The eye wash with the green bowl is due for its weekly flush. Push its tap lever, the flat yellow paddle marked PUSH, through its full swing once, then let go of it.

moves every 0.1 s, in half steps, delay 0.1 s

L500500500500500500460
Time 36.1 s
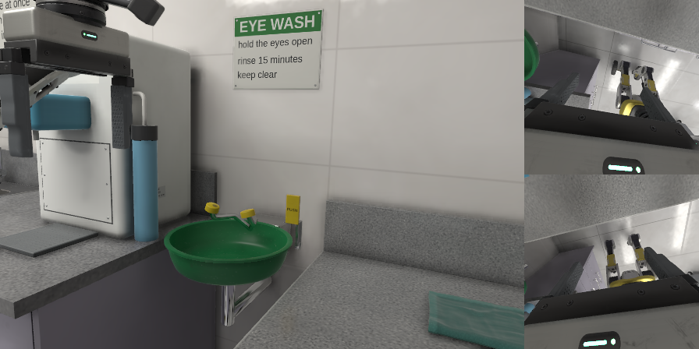C509 R439522288500600500458500409110e403480227 L452512348500600500458500409110e420474411

L507504510500496497460
L517510525503492494460
L529518544505486490460
L540524558505480485460
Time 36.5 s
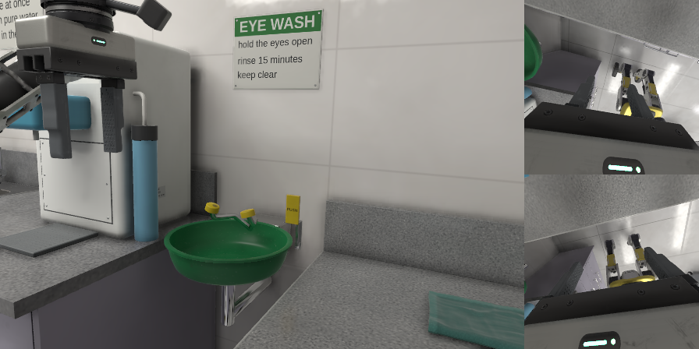C509 R439522288500600500458500409110e403480227 L454514352503600501462502408044e419475412

L548528570508476482470e487542533
L555530577509474481500e471526527
L556530582509474478500e465520524
L556530585509474478500e462514521
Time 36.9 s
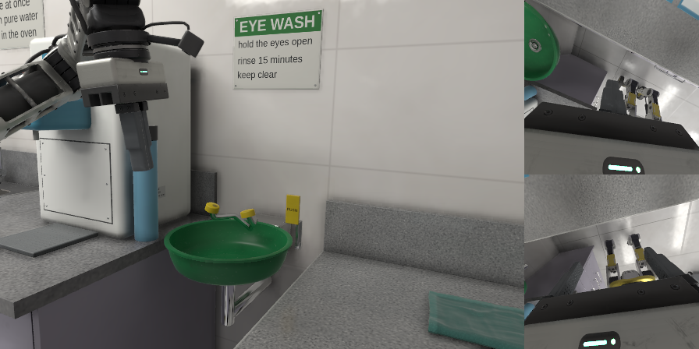C509 R439522288500600500457500409110e403480227 L465520368516598508480511403000e417484419

L556532585508474479500e467514517
L554532583508472479500
L554530583509472478500
L556530585511472479500
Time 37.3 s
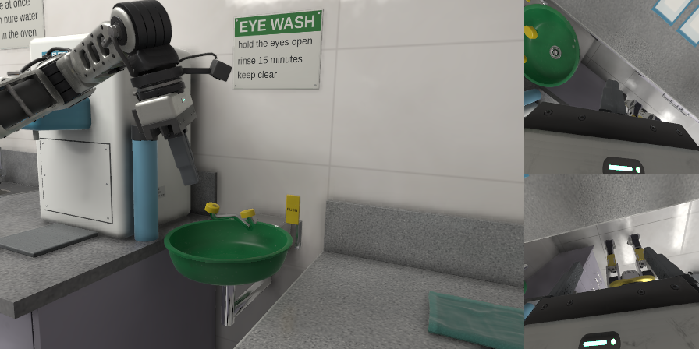C509 R439522288500600500457500409110e403480227 L477527386528594518503518402000e410488423

L554530586511472479500
L554530586509472478500
L554530586509472478500
L552530586509472478500
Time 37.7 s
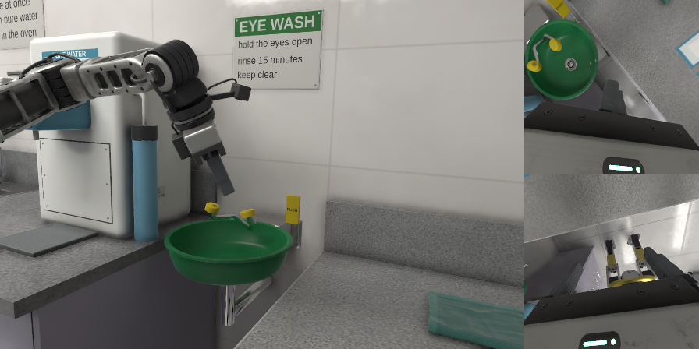C509 R439522288500600500457500409110e403480227 L489534404537587532526523406000e407490425

L552532586508474479500
L552530586508474479500
L552532586509472478500
L552532586509472478500
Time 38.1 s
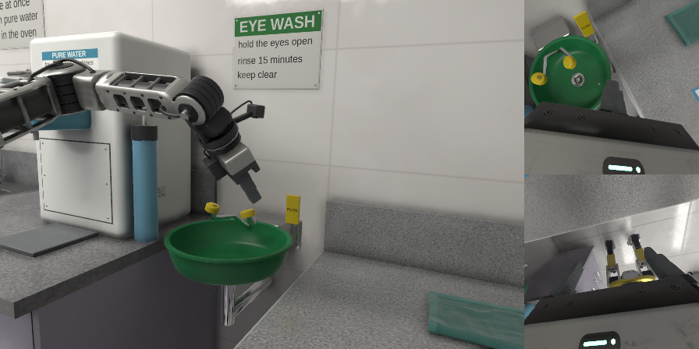C509 R439522288500600500457500409110e403480227 L499540421542580543545523414000e410492425

L550532584509472478500
L549532586509472478500
L543532580508474479500
L538530571508478482500
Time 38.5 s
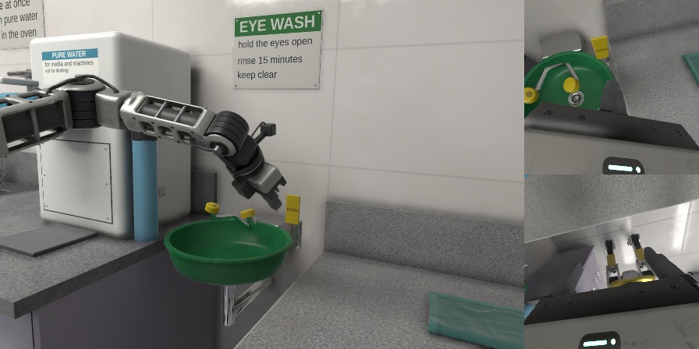C509 R439522288500600500457500409110e403480227 L511548441543569559568519429000e417498425

L531524558505482485500
L522518545505486487500
L512510527505490493500
L504504510
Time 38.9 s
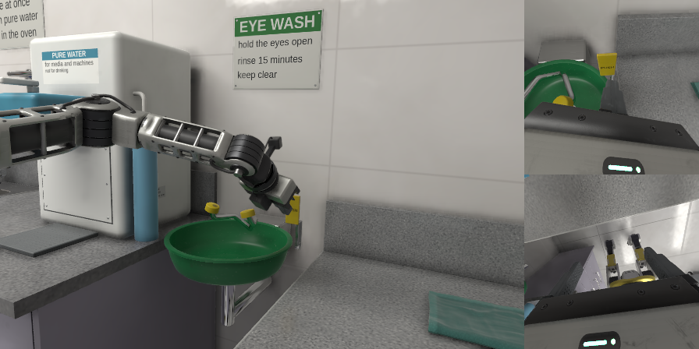C509 R440522288500600500457500409110e403480227 L517554453541562566577514438000e423507424

hold
L500500500
hold
L504502510
L509504524
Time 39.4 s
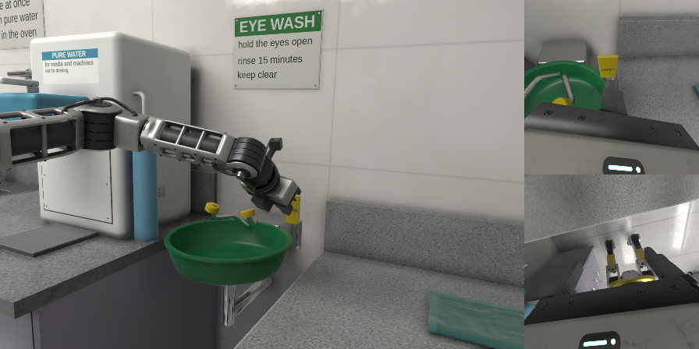C509 R439522288500600500457500409110e403480227 L517554453541562567578514439000e424508424

L513504532
L515500535
L518496535
L520494539
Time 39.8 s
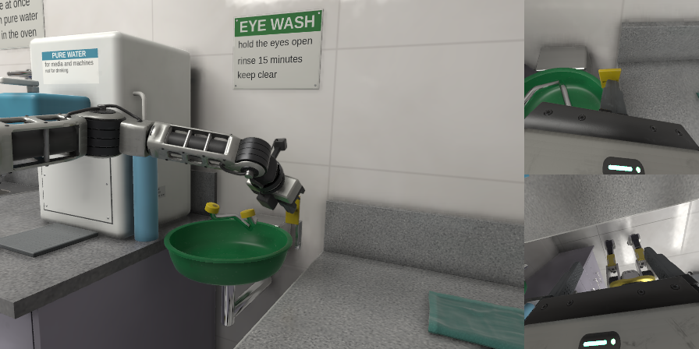C509 R439522288500600500457500409110e403480227 L520554460541562567578514439000e425511424

L522498542
L523502546
L522508545
L521514543501500499500
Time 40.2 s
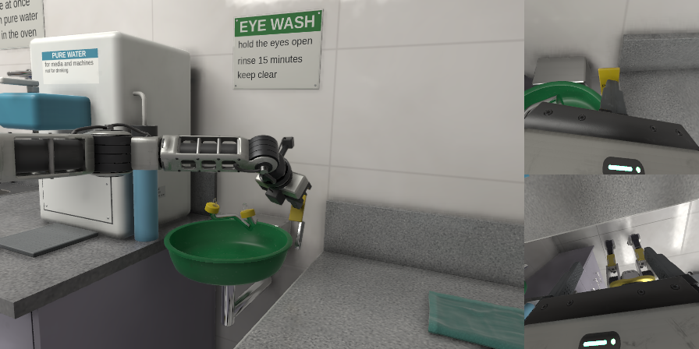C509 R439522288500600500457500409110e403480227 L525554470541562567578514439000e430520421

L517514536
L513514526
L509512519
L507512513
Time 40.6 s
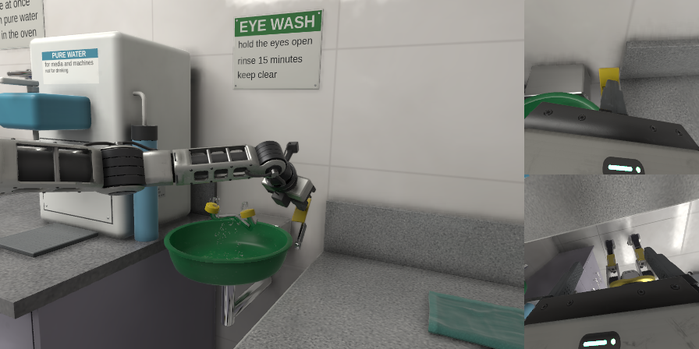C509 R439522288500600500457500409110e403480227 L528557477541562567578514439000e437528416

L504508507
hold
hold
hold
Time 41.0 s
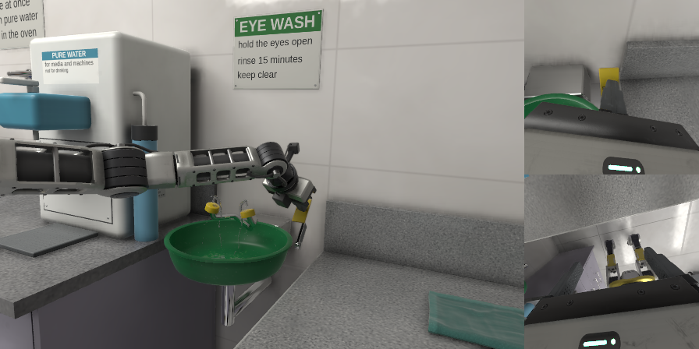C509 R439522287500600500457500409110e403480227 L528558477541562567578514439000e439529414

hold
hold
hold
hold
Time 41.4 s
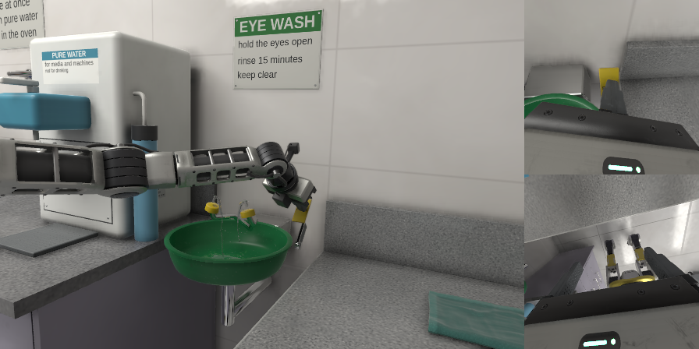C509 R439522287500600500457500409110e403480227 L528558477541562567578514439000e439529414

hold
hold
hold
hold
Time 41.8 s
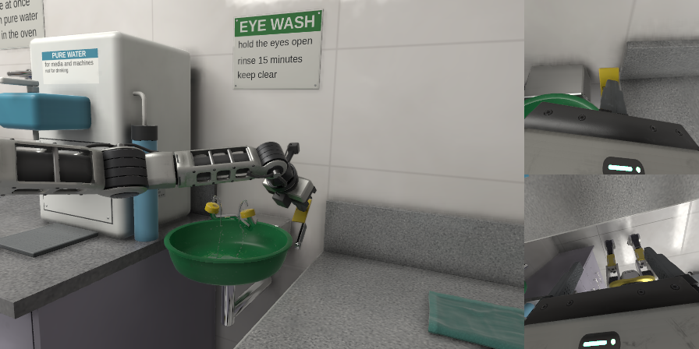C509 R439522287500600500457500409110e403480227 L528558477541562567578514439000e439529414

hold
hold
hold
hold
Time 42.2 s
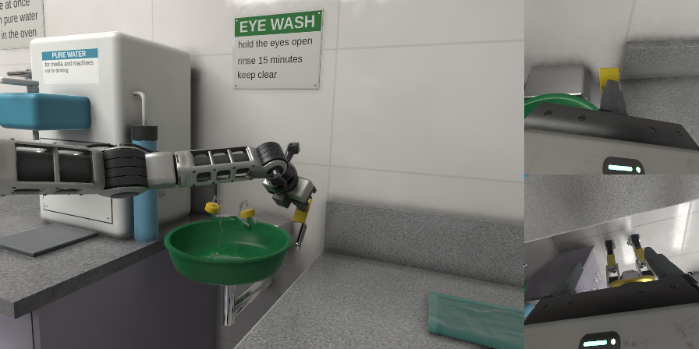C509 R439522287500600500457500409110e403480227 L528558477541562567578514439000e439529414

L497494494
L488478478499500499540
L477454454499500499540
L470438435500500500540
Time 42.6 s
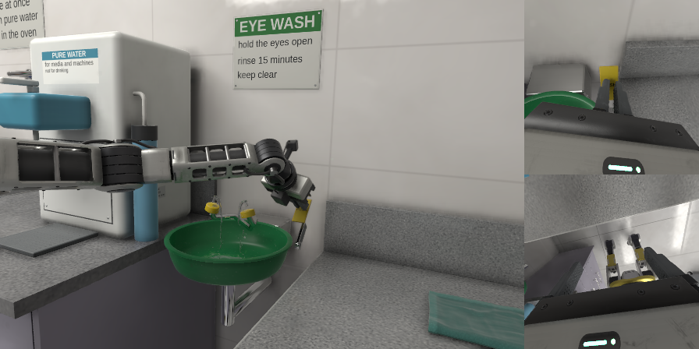C509 R440522288500600500457500409110e403480227 L527555474541562567578513439024e436527417

L468438429500500500540
L467444435500500500540
L472454449499500501532
L482468462e483478505
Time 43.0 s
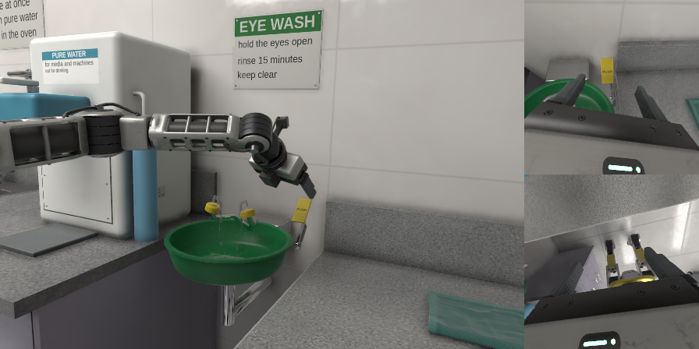C509 R440522288500600500457500409110e403480227 L521543461542561568578514439089e426511424

L491484481e494496503
hold
L500500500
hold
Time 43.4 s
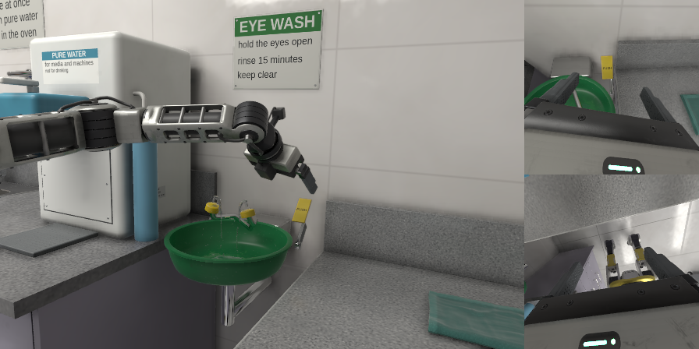C509 R439522288500600500458500409110e403480227 L518538457541562567578513439110e424509424

hold
hold
hold
hold
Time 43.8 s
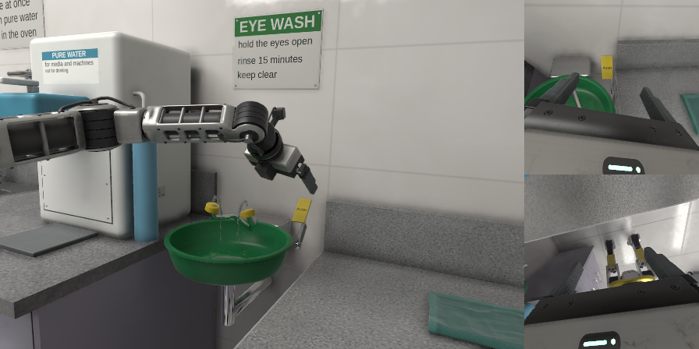C509 R439522288500600500457500409110e403480227 L518538456541562567578513439110e424509424

hold
hold
hold
hold
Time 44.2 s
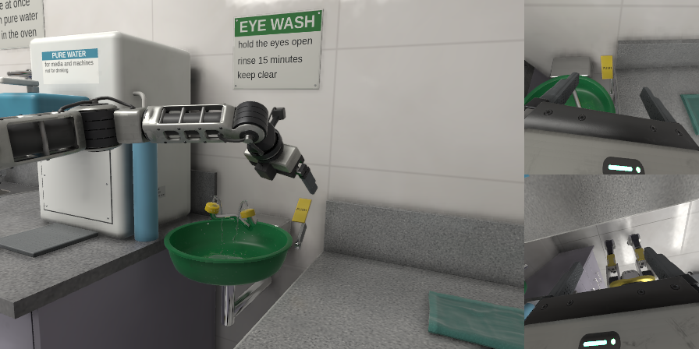C509 R439522288500600500457500409110e403480227 L518538456541562567578513439110e424509424

hold
hold
hold
hold
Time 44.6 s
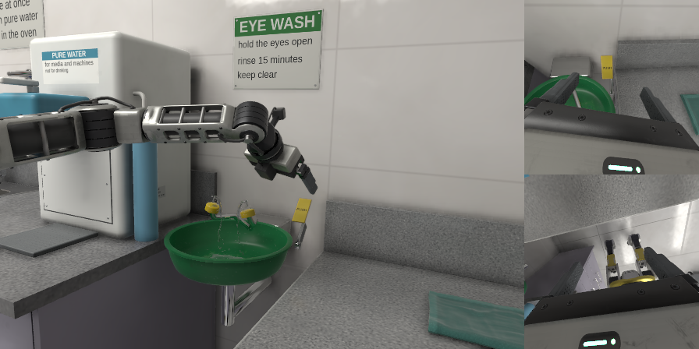C509 R439522288500600500457500409110e403480227 L518538456541562567578513439110e424509424

hold
hold
hold
hold
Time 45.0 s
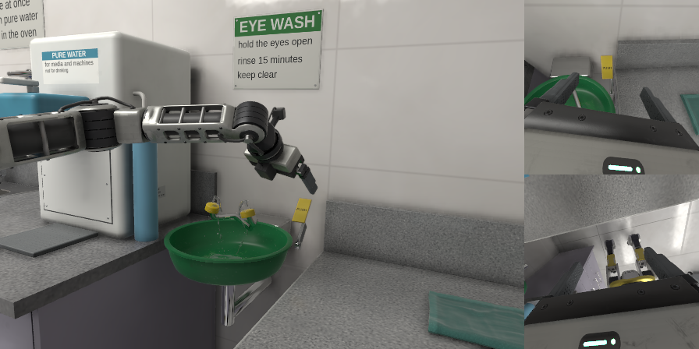C509 R439522288500600500457500409110e403480227 L518538456541562567578513439110e424509424

hold
hold
hold
hold
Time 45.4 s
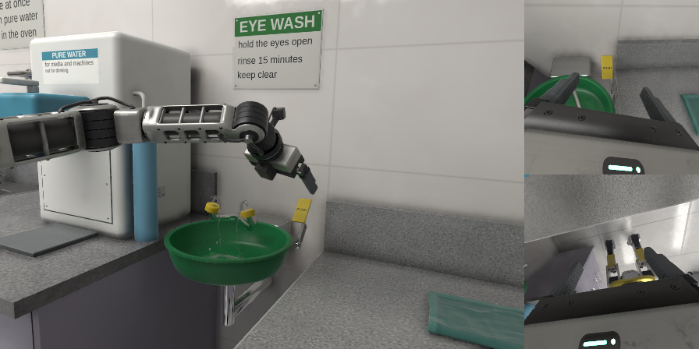C509 R439522288500600500457500409110e403480227 L518538456541562567578513439110e424509424

hold
hold
hold
hold
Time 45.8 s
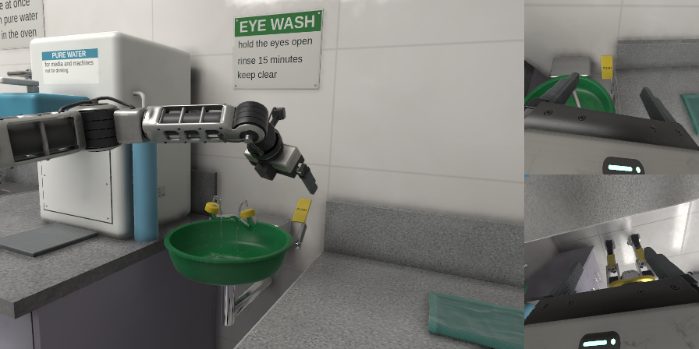C509 R439522288500600500457500409110e403480227 L518538456541562567578513439110e424509424

hold
hold
hold
hold
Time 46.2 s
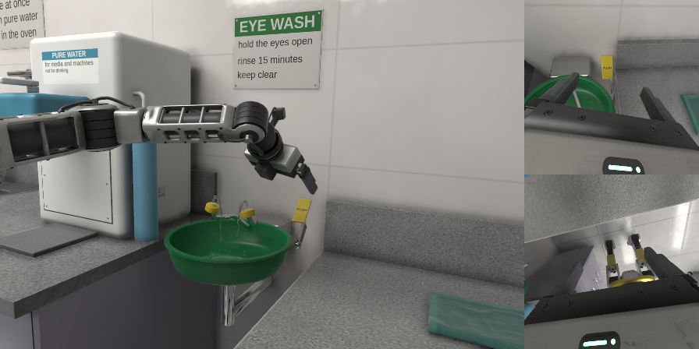C509 R439522288500600500457500409110e403480227 L518538456541562567578513439110e424509424

hold
hold
hold
hold
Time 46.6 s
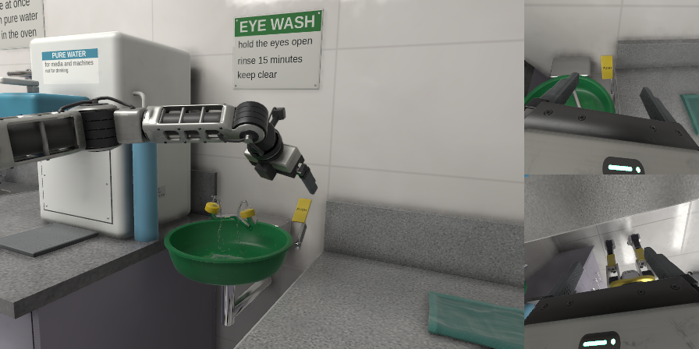C509 R439522288500600500457500409110e403480227 L518538456541562567578513439110e424509424

done
